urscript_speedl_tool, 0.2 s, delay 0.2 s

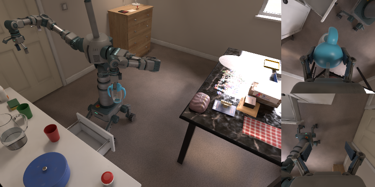R -959 665 1316, 0 100 0, -87 0 49, 96. L -153 745 945, 1 100 1, -1 -1 100, 73. Base. Camera 1735, 2 64 77, 100 -3 0

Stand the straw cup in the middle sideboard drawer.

speedl(in_tool([-0.001, 0.001, 0.000, 0.00, 0.00, 0.00]), a=5) # right
rq_move(0) # right
speedl(in_tool([0.000, 0.000, 0.000, 0.00, 0.00, 0.00]), a=5) # left
rq_move(73) # left
set_base([0.010, -0.056, -0.10])
